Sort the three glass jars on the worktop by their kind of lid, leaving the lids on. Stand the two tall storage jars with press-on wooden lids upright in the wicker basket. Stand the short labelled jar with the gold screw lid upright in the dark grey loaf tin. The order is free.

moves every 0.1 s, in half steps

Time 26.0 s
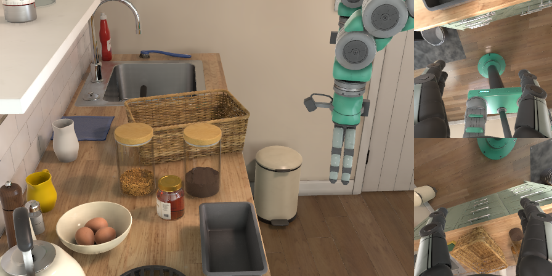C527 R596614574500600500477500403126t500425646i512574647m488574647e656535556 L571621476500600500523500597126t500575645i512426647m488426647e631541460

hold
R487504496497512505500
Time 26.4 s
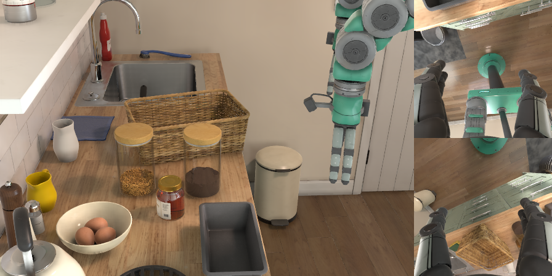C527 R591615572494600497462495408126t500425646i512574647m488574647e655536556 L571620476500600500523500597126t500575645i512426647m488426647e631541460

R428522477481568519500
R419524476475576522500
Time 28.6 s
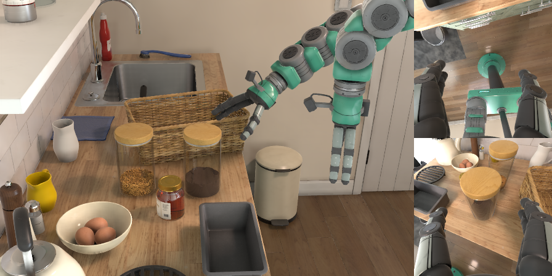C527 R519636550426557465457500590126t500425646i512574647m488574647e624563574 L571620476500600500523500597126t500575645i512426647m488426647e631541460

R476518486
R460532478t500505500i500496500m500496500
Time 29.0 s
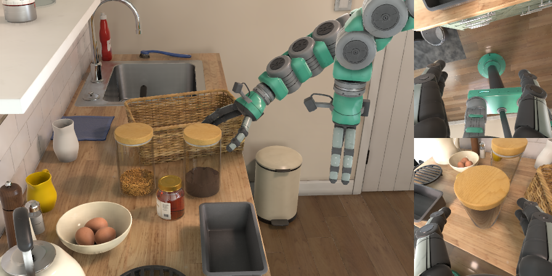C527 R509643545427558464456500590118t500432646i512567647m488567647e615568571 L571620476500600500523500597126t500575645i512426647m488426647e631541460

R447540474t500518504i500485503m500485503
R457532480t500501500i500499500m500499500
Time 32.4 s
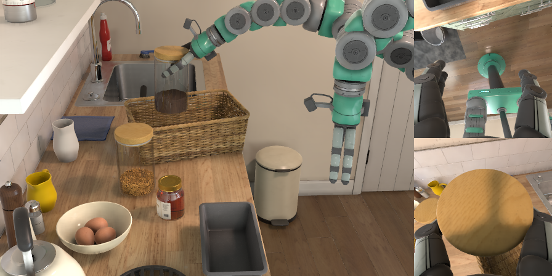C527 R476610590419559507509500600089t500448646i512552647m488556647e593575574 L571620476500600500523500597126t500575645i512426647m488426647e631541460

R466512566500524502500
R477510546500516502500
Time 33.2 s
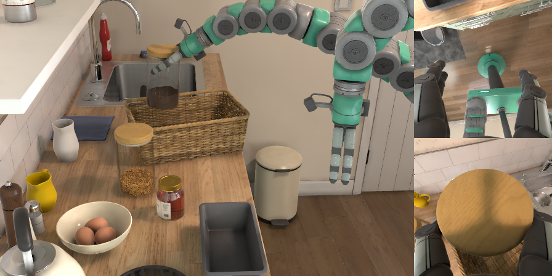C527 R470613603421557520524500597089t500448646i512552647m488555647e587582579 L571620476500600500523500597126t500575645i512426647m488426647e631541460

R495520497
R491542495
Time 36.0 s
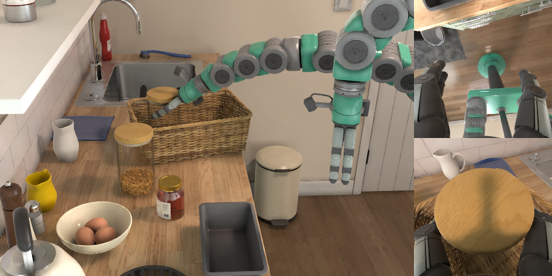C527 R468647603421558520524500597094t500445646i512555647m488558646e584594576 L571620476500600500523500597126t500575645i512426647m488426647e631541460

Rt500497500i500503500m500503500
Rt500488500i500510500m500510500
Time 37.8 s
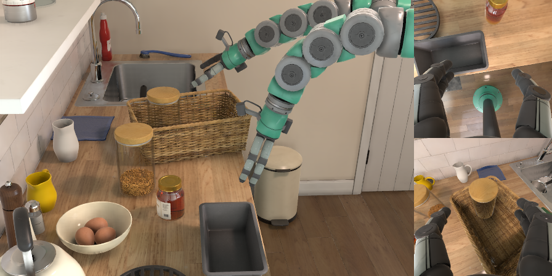C527 R499618595420557520524500597118t500431646i512567646m488567647e611563560 L526636496465594504517502599110t500564646i512437647m488437647e610556474

L415530539505496521500
R500500500 L413530540506496523500
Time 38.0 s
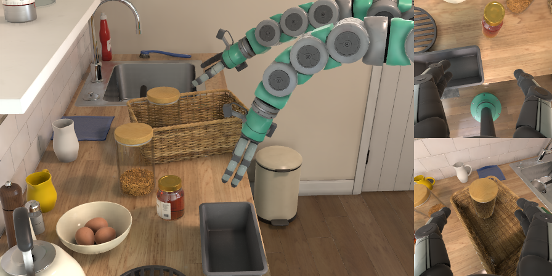C527 R499618595420557520524500597118t500431646i512567646m488567647e612562560 L516639501459591505515501599114t500566646i512435647m488435647e605560477

L415532537506496523500
L418528535503498522500
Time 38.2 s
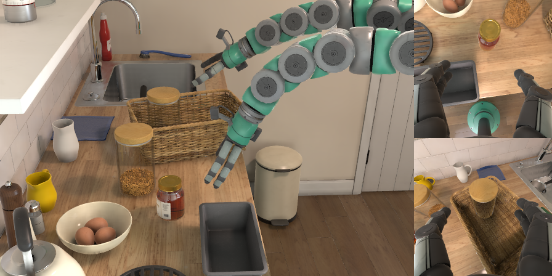C527 R499618595421557520524500597118t500431646i512567646m488567647e612562560 L509641504453588506514501599115t500566645i512435647m488435647e600565480

L428528531503498520500
L441522525505498517500
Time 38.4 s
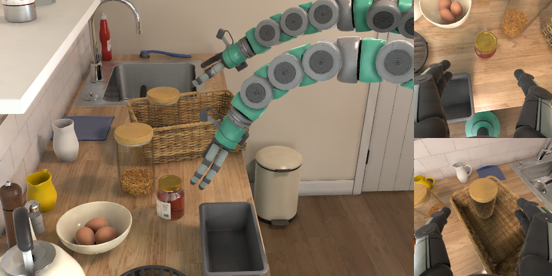C527 R499618595421557520524500597118t500431646i512567646m488567647e612562560 L501644508448585506513501599115t500567645i512435647m488435647e595571483

L462510516504500512500
L483504507501500506500
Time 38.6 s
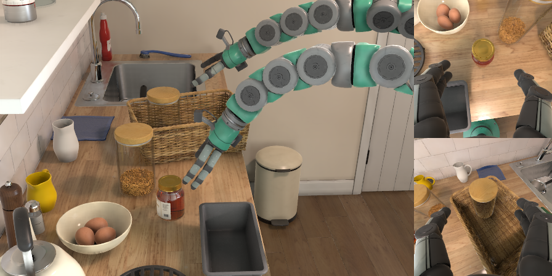C527 R499618595421557520524500597118t500431646i512567646m488567647e612562560 L496645510444583507513500599115t500567645i512435647m488435647e593573484

hold
L500502500
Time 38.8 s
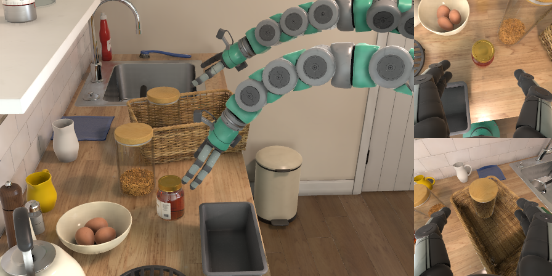C527 R499618595421557520524500597118t500431646i512567646m488567647e612562560 L495645510443582507512500599115t500567645i512435647m488435647e593574484

hold
L494508501t500494500i500504500m500504500
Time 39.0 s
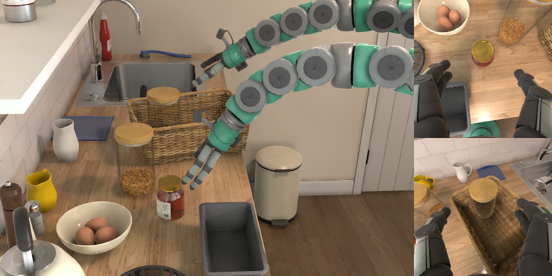C527 R499618595421557520524500597118t500431646i512567646m488567647e612562560 L495646510443582507512500599115t500566645i512435647m488435647e593574484

L482524503t500493500
L472542502i500504500m500504500
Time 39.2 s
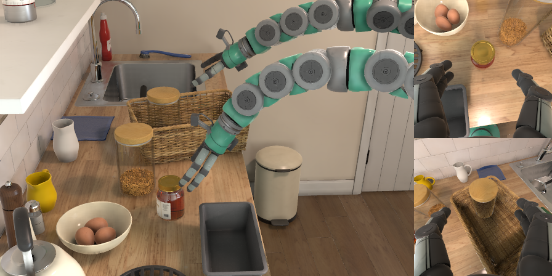C527 R499618595421557520524500597118t500431646i512567646m488567647e612562560 L493649510443582507512500599106t500561645i512438647m488438647e591576484

L462558504t500498500i500504500m500504500
L456562505t500499500i500504500m500504500
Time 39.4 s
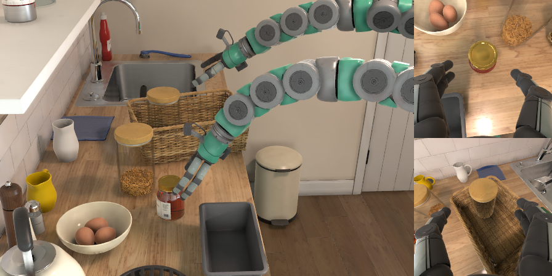C527 R499618595421557520524500597118t500431646i512567646m488567647e612562560 L488656511444582507512500599103t500560646i512440647m488440647e587581485

L456562505t500499500i500504500m500504500
L462554504t500498500
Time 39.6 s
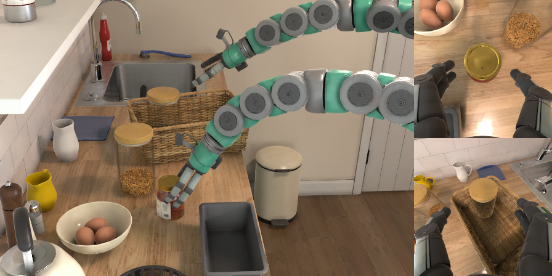C527 R499618595421557520524500597118t500431646i512567646m488567647e612562560 L484662511444582507512500599100t500559646i512442647m488442647e581587485

L474540502t500494501i500505501m500505501
L484528500t500501500i500501500m500501500
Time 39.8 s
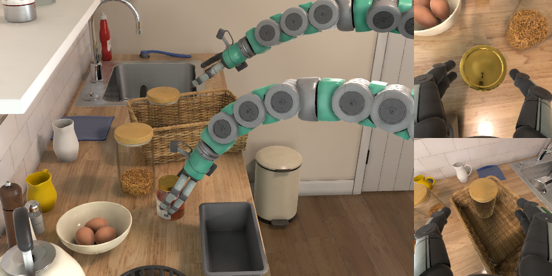C527 R499618595421557520524500597118t500431646i512567646m488567647e612562560 L481667512444582507512500599095t500556646i512444647m488444647e578592485

L492512501t500496500i500504500m500504500
Lt500485500i500512500m500512500
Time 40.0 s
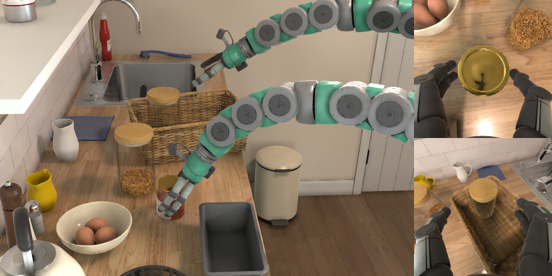C527 R499618595421557520524500597118t500431646i512567646m488567647e612562560 L480668512443582507512500599092t500556646i512446647m488446647e577593485

Lt500500499i500499500m500499500
hold
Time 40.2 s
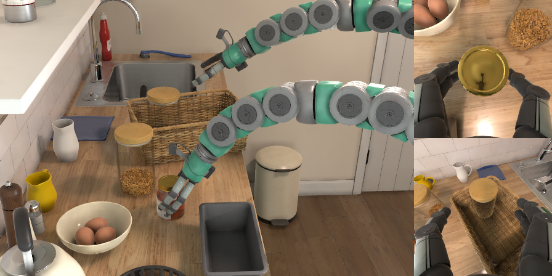C527 R499618595421557520524500597118t500431646i512567646m488567647e612562560 L480668512443582507512500599085t500551646i512449647m488449647e577593485

hold
Lt500501500i500500499m500500499
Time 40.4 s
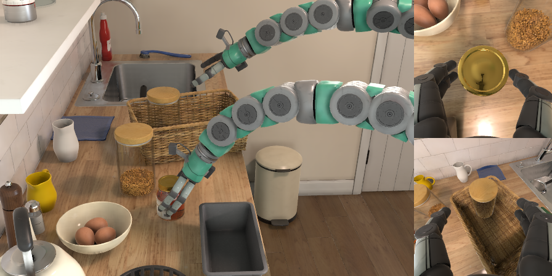C527 R499618595421557520524500597118t500431646i512567646m488567647e612562560 L480667512443582507512500599094t500556645i512445647m488445647e577593485

Lt500493500i500508499m500508499
Lt500488501i500511500m500511500
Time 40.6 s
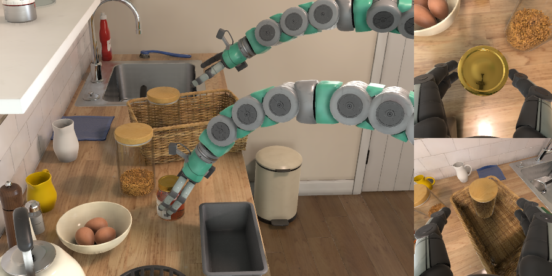C527 R499618595421557520524500597118t500431646i512567646m488567647e612562560 L480667512443582507512500599085t500552645i512450646m488450646e577593485

Lt500489500i500512500m500512500
Lt500493500i500512500m500512500
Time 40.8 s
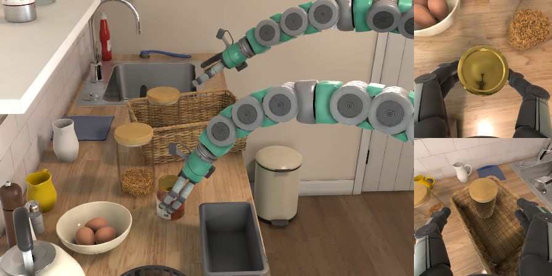C527 R499618595421557520524500597118t500431646i512567646m488567647e612562560 L480667512443582507512500599071t500545646i512457647m488457647e577593485

Lt500496500i500511500m500511500
Lt500496500i500505500m500501500
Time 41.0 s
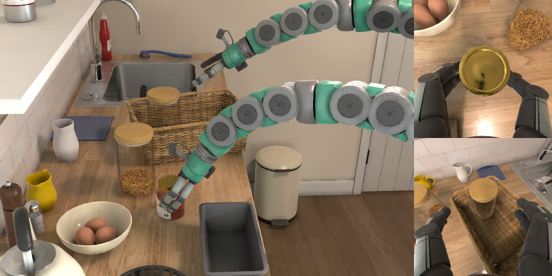C527 R499618595421557520524500597118t500431646i512567646m488567647e612562560 L480667512443582507512500599065t500544646i512462647m488461647e577593485

Lt500504500i500501500m500501500
Lt500492500i500509499m500509499
Lt500475495i500522495m500523495
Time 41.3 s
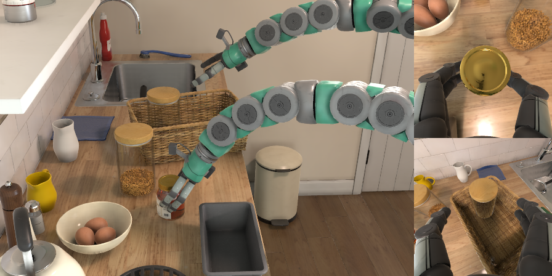C527 R499618595421557520524500597118t500431646i512567646m488567647e612562560 L480667512443582507512500599063t500543646i512463647m488462647e577593485

L500498500t500459488i500533491m500533491
L500482500
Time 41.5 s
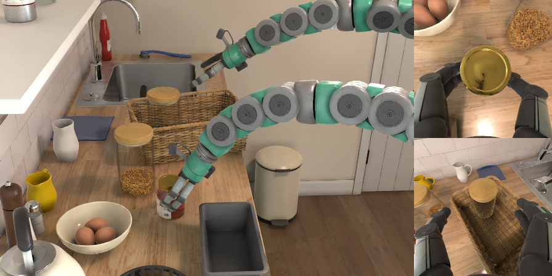C527 R499618595421557520524500597118t500431646i512567646m488567647e612562560 L481667512444582507512500599061t500542645i512465646m488464646e577593485

L500460498t500457485i500536489m500536490
L498436484i500535489
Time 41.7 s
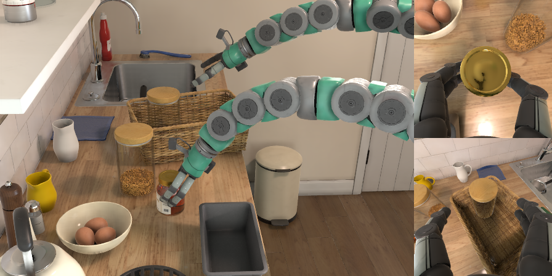C527 R499618595421557520524500597118t500431646i512567646m488567647e612562560 L481662511444582507513500599060t500542645i512465646m488464646e577591484

L495418466
L496420444
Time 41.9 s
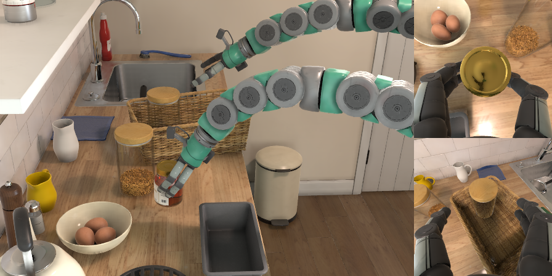C527 R499618595421557520524500597118t500431646i512567646m488567647e612562560 L480653507443582507513500599060t500542645i512465646m488464647e578587482

L499436427500500500500
L514450421
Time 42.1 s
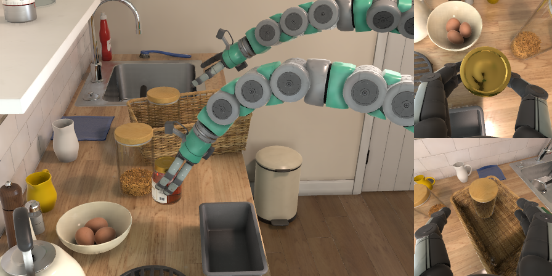C527 R499618595421557520524500597118t500431646i512567646m488567647e612562560 L480647498443582507513500599060t500542645i512465646m488464647e579582476

L537458422
L560468430
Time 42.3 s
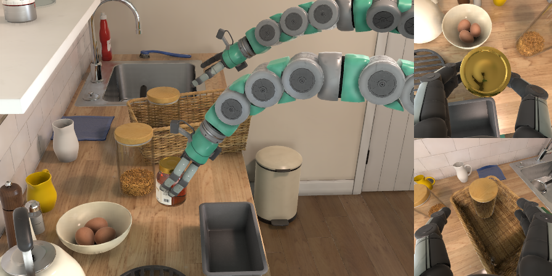C527 R499618595421557520524500597118t500431646i512567646m488567647e612562560 L485643489443582507513500599060t500542645i512465646m488464647e584576471

L578486440
L585490449
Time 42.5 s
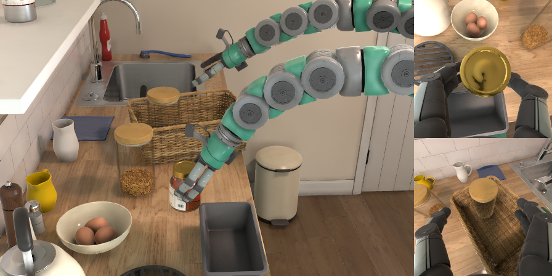C527 R499618595421557520524500597118t500431646i512567646m488567647e612562560 L491642484443582507513500599060t500542645i512465646m488464647e591569467

L590496452500502498500
L586502451
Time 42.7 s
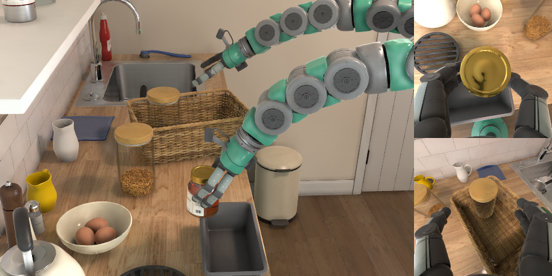C527 R499618595421558520524500597118t500431646i512567646m488567647e612562560 L504642478443582508514500599060t500542645i512465646m488464647e600564463

L580504452
L560506458
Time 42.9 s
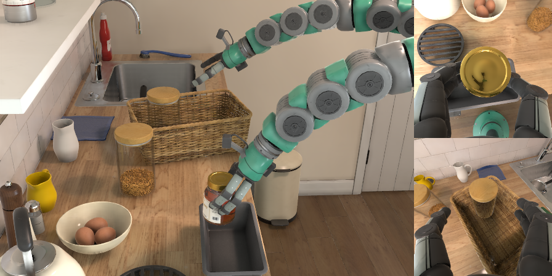C527 R499618595421557520524500597118t500431646i512567646m488567647e612562560 L512643472443582508514500599060t500542645i512465646m488464647e607560459

L540512468
L521508481
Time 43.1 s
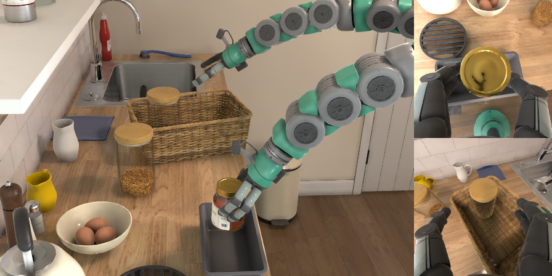C527 R499618595421557520524500597118t500431646i512567646m488567647e612562560 L515645469443582508514500599060t500542645i512465646m488464647e611559457

hold
hold
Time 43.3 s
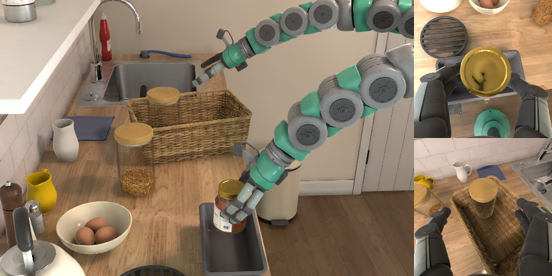C527 R499618595421557520524500597118t500431646i512567646m488567647e612562560 L516645469443582508514500599060t500542645i512465646m488464647e611559456

hold
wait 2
L500496498
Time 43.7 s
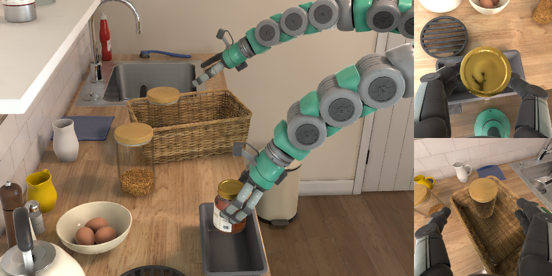C527 R499618595421557520524500597118t500431646i512567646m488567647e612562560 L516645469443582508514500599060t500542645i512465646m488464647e611559456

hold
hold
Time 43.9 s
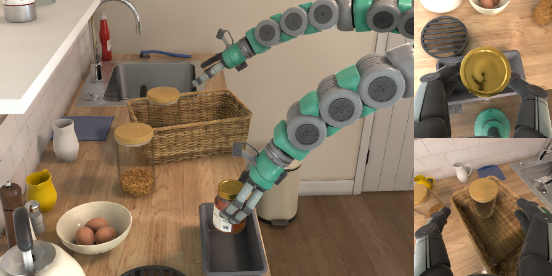C527 R499618595421557520524500597118t500431646i512567646m488567647e612562560 L516645469443582508514500599060t500542645i512465646m488464647e611559456

hold
L502518498
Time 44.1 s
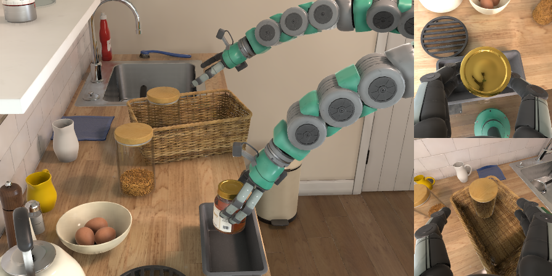C527 R499618595421557520524500597118t500431646i512567646m488567647e612562560 L515645469443582508514500599060t500542645i512465646m488464647e611559456

L501540496
L502560498
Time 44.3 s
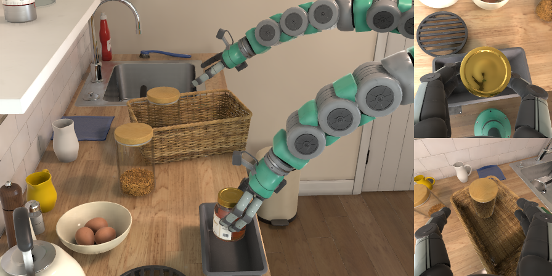C527 R499618595421557520524500597118t500431646i512567646m488567647e612562560 L515651468443582508514500599060t500542645i512465646m488464647e610561456

L502568500
L502564500
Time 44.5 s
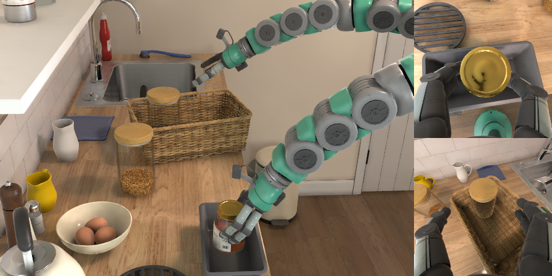C527 R499618595421557520524500597118t500431646i512567646m488567647e612562560 L516659468444582508514500599060t500542645i512465646m488464647e607564456

L502550500
L502534500
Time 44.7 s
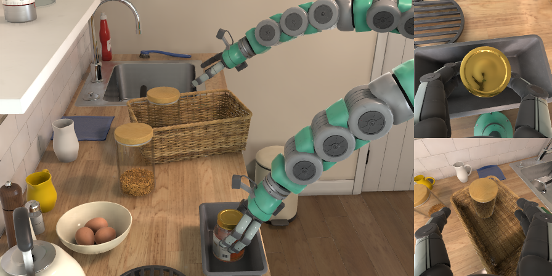C527 R499618595421557520524500597118t500431646i512567646m488567647e612562560 L515663468443582508514500599060t500542645i512465646m488464647e605567457

L502522500
hold
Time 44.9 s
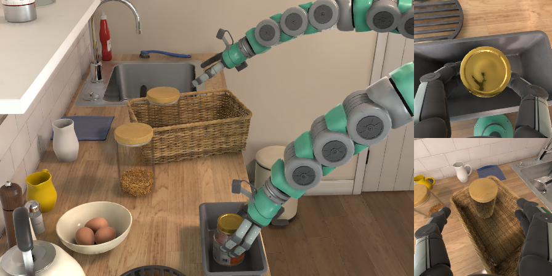C527 R499618595421557520524500597118t500431646i512567646m488567647e612562560 L516666468443582508514500599060t500542645i512465646m488464647e604569457

hold
L500498500
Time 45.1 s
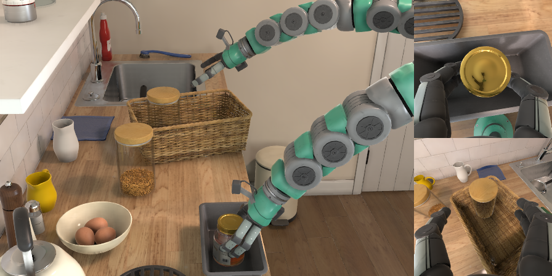C527 R499618595421557520524500597118t500431646i512567646m488567647e612562560 L516666468443582508514500599060t500542645i512465646m488464647e604569457

hold
hold
hold
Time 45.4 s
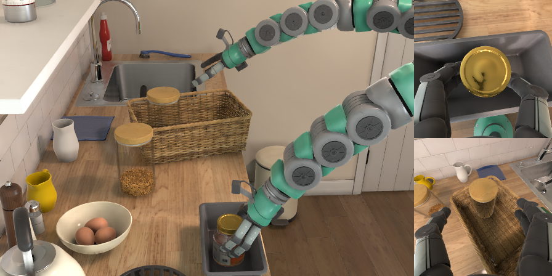C527 R499618595421557520524500597118t500431646i512567646m488567647e612562560 L516666468443582508514500599060t500542645i512465646m488464647e604569457

L500502500t500477496i500518497m500519497
Lt500501500i500501500m500501500
